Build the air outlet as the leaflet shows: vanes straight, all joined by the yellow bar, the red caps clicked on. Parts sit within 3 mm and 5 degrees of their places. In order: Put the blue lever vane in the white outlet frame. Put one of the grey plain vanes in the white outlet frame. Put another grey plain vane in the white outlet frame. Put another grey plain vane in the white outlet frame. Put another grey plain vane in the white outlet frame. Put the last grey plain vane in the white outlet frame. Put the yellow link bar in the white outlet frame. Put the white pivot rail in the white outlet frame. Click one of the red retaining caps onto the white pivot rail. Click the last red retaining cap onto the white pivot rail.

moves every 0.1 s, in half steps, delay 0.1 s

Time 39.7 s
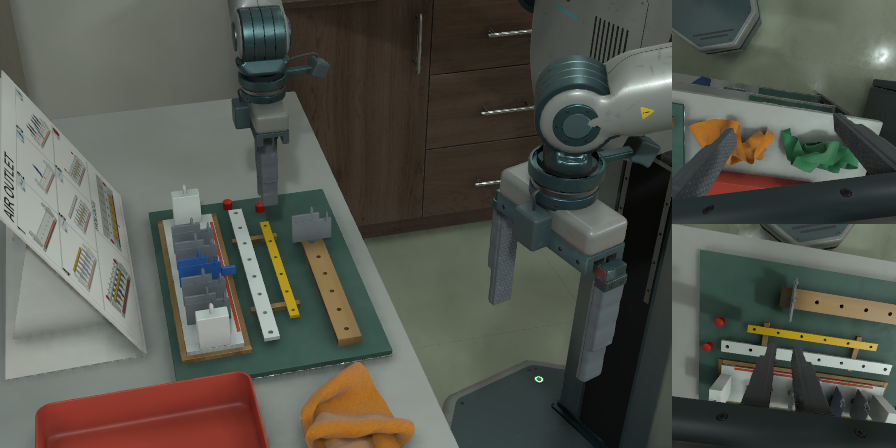C535 R474711573499600500525500403020e465613652 L551672449500600500552500415128e634582444

R541522509e496514489
R519512505e498506493
Re498504499
hold
hold
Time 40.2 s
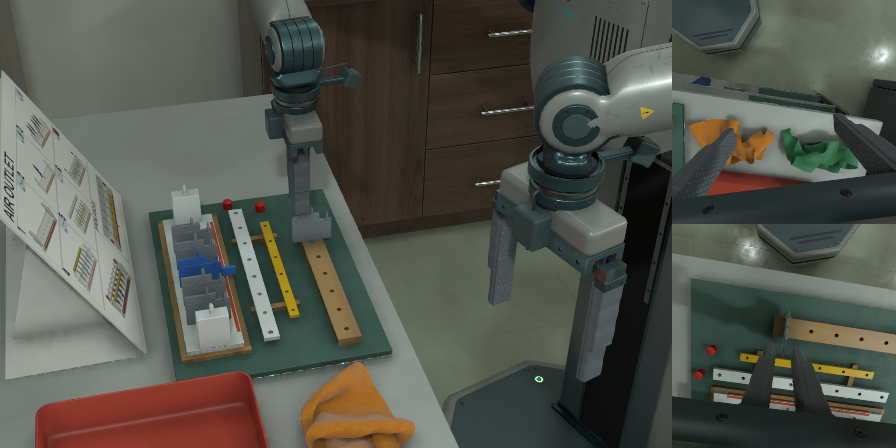C535 R483715574500600500525500403020e464614650 L551672449500600500552500415128e634582444

hold
R502518501
R502536501500502500500
R500550503
R500550503
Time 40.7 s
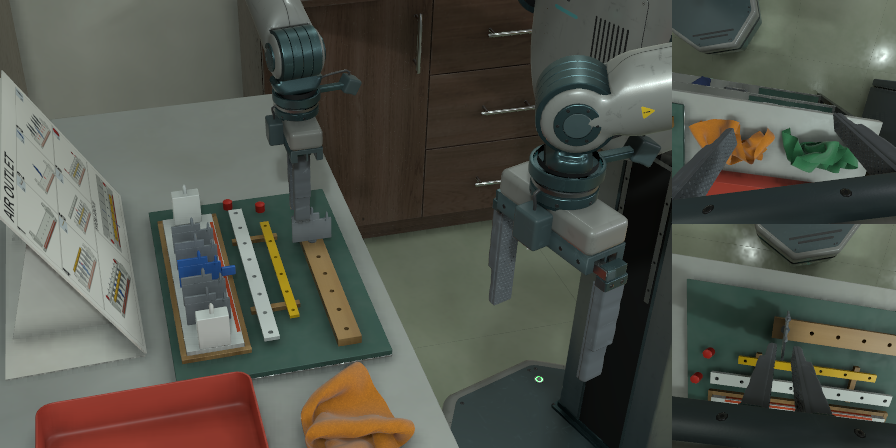C535 R483719574500600500524500403020e464616650 L551672449500600500552500415128e634582444

R500536503
hold
hold
R502500501500500500480
hold
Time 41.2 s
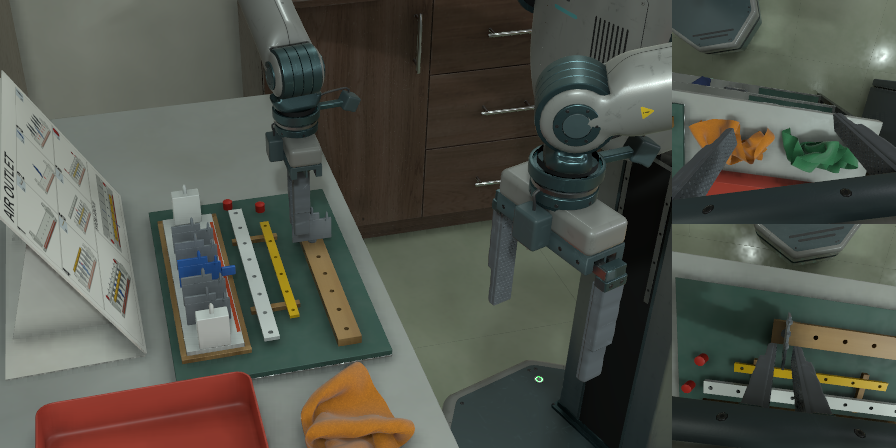C535 R483725574500600500524500403020e463621648 L551672449500600500552500415128e634582444

R502498501
hold
R502494501
R502478501e502482504
R499456502e505472506
R485430503e509458517
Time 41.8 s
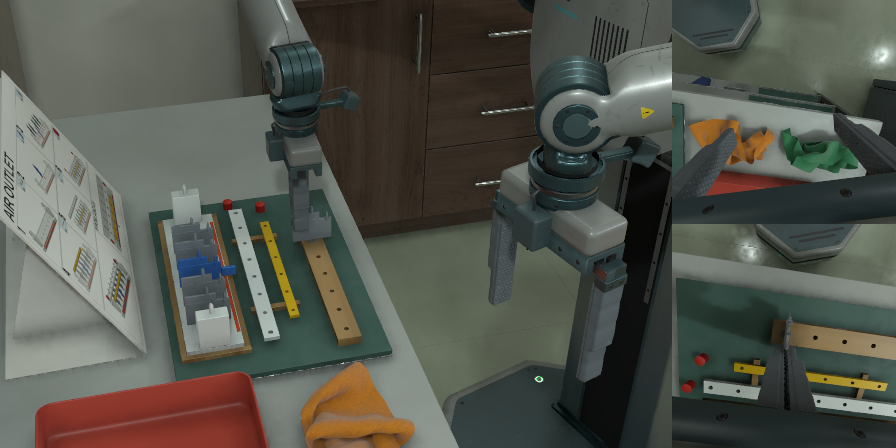C535 R483724574500600500524500403002e463620648 L551672449500600500552500415128e634582444

R468416505e512454527
R437430506e510470533
R409460510e506490528
R386492510e501508521
R373512510e497520513
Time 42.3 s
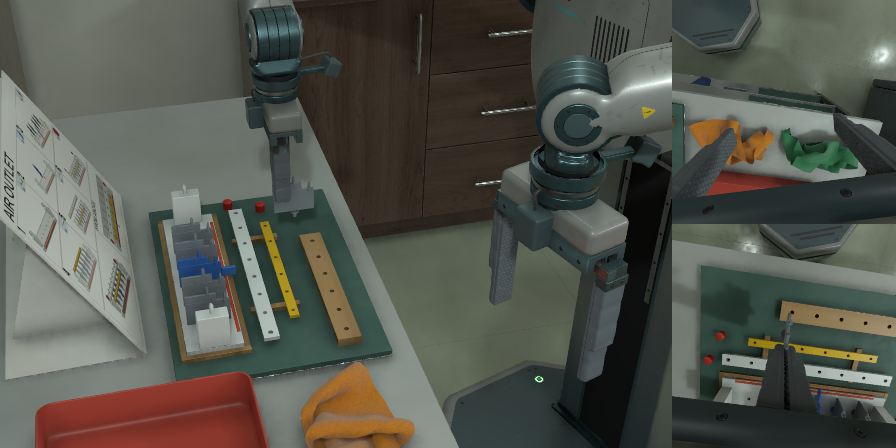C535 R474711575500600500524500403002e465613654 L552672449500600500552500415128e634582444

R370522510e495528504
R372524512e494528495
R375528511
R383530510
R413534508
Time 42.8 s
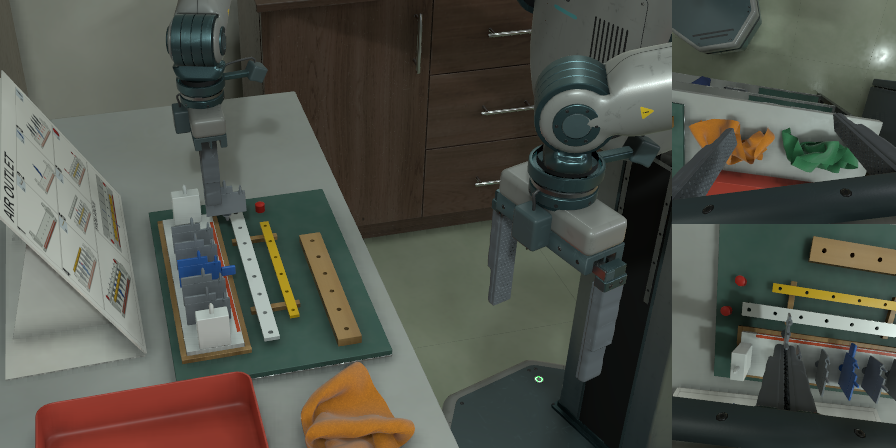C535 R447714577501600500524500403002e464618655 L551672449500600500552500415128e634582444

R444532504
R475524503
hold
hold
hold
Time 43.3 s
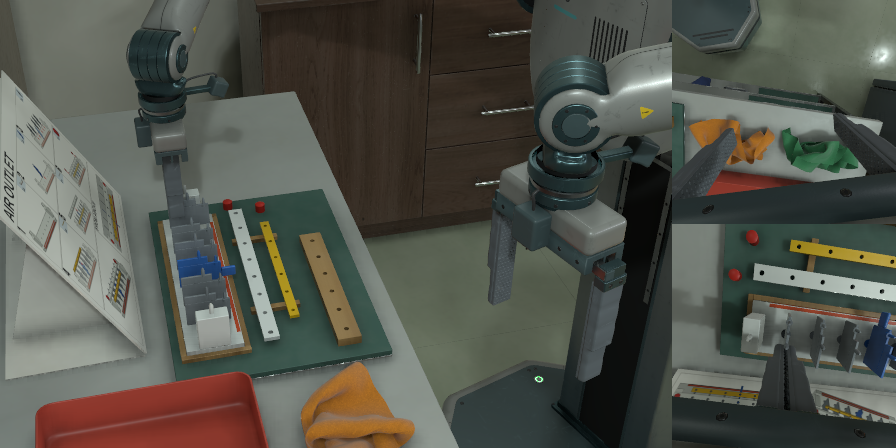C535 R435721578500600500524500403002e463623652 L551672449500600500552500415128e634582444

hold
R500506500
R500512500
R502518501
R502518501499500502518
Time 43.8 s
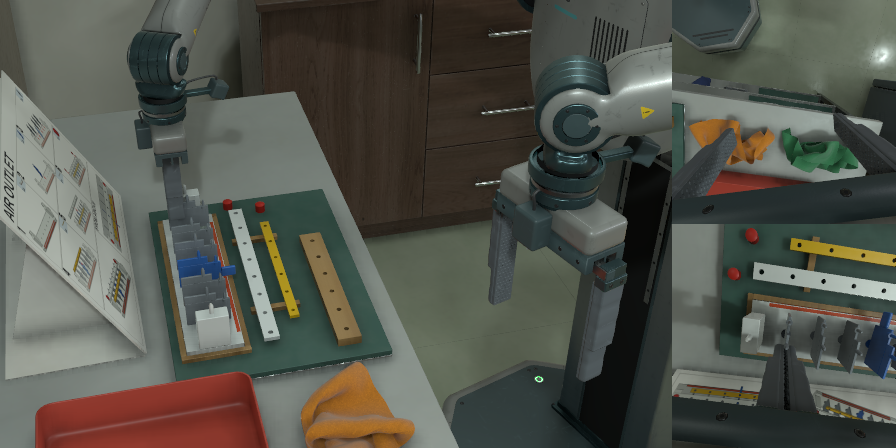C535 R435722577500600500524500403002e463624652 L551672449500600500552500415128e634582444

R502516501
hold
R502504501
hold
hold
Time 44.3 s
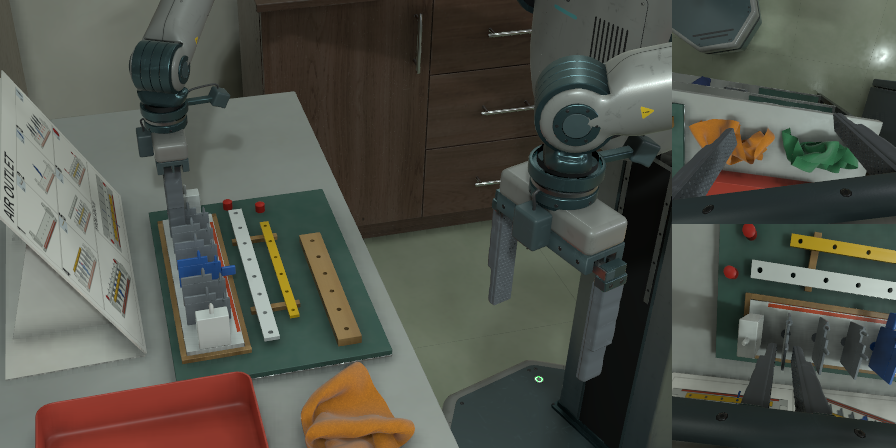C535 R435725577500600500524500403020e463625652 L551672449500600500552500415128e634582444

hold
R502478501
R502456501500506500500
R502434501500520500500e504464501
R504426501500534500504
R508422499500544500500
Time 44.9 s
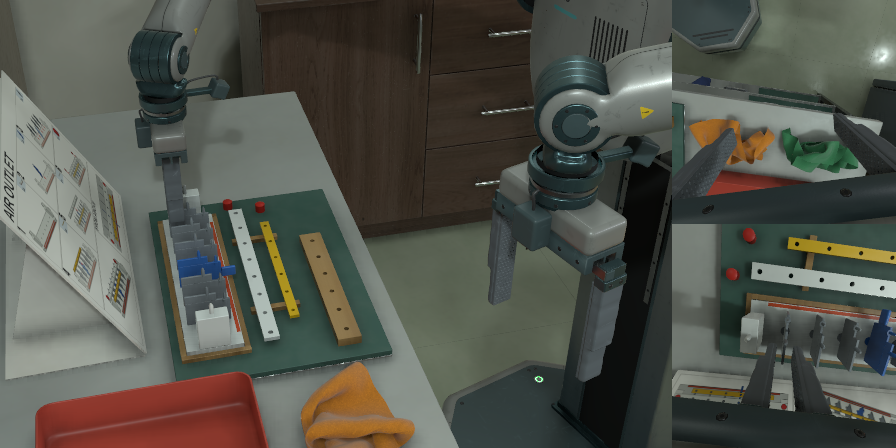C535 R435719577500600500520500402020e463623653 L551672449500600500552500415128e634582444

R511422499500548500500
R518424496500548497500
R525428491500550497500
R538444484501550498500e507464488
R553466478500550500500e506466482
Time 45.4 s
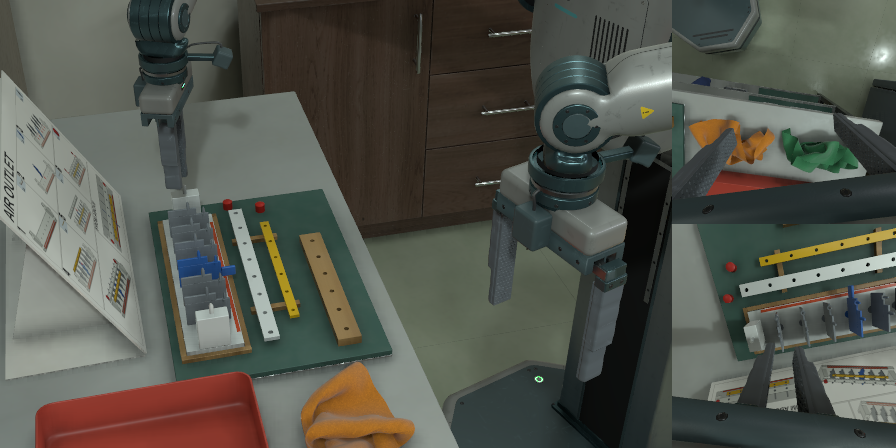C535 R437703576500600500486500401024e465614655 L551672449500600500552500415128e634582444

R561496474500548500500
R564518474500548500500
R564534474500548500500
R562540475500550500500
R562540475498550499500
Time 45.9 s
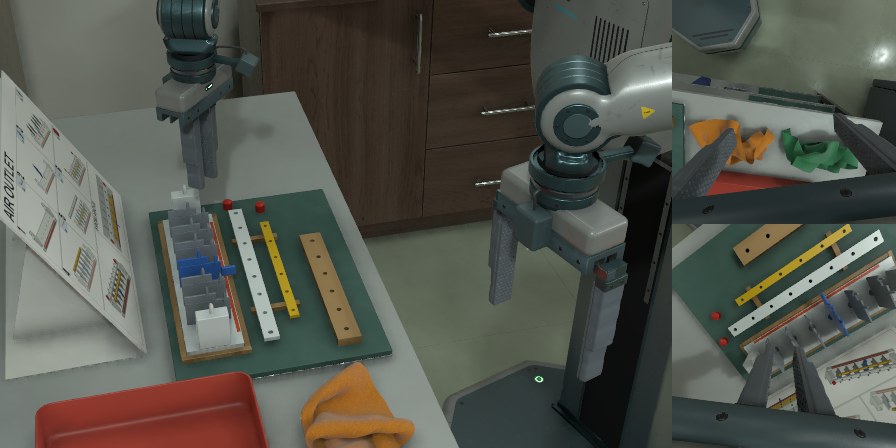C535 R449702571500600500452500412024e466609651 L551672449500600500552500415128e634582444

R562540475498550499500
R561538474498548499500e496504459
R561540474500548500500
R561540474500548500500
R561542474498550499500
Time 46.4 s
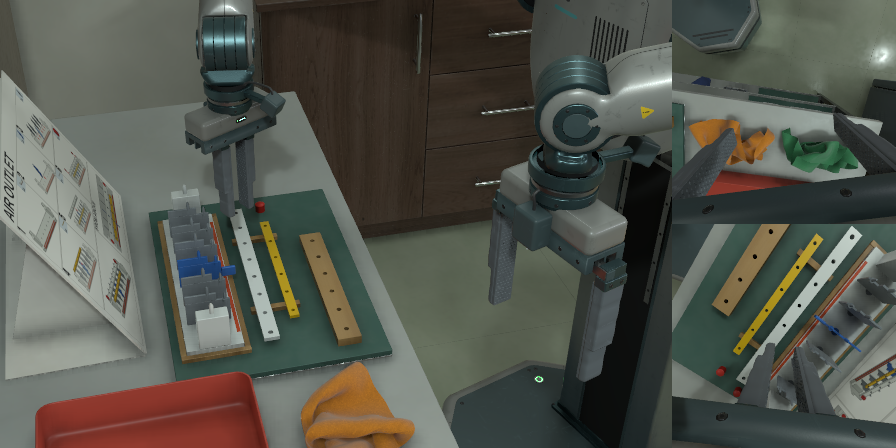C535 R461711565500600500424500435024e465610643 L551672449500600500552500415128e634582444

R558546477498550499500
R554550479498548499500
R542550485500544500500
R531548489500536500500e497522462
R518534494500524500500
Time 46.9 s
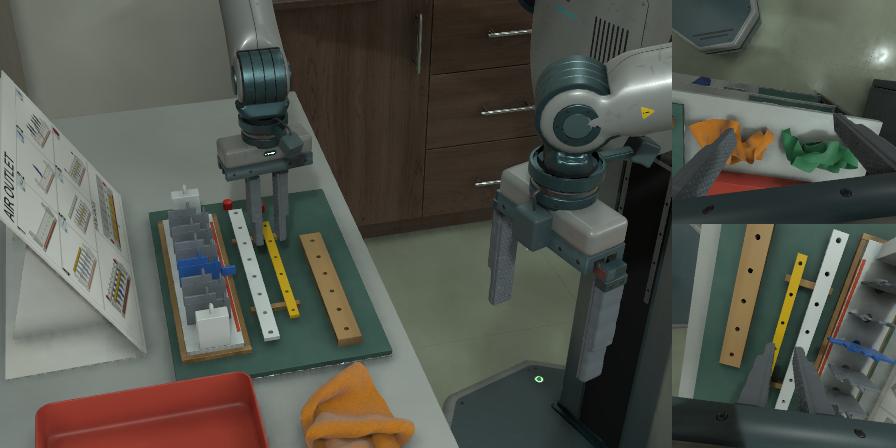C535 R473721560500600500406500466024e464613634 L551672449500600500552500415128e634582444

hold
hold
hold
hold
R502514504e494528505
R502530504e490548510
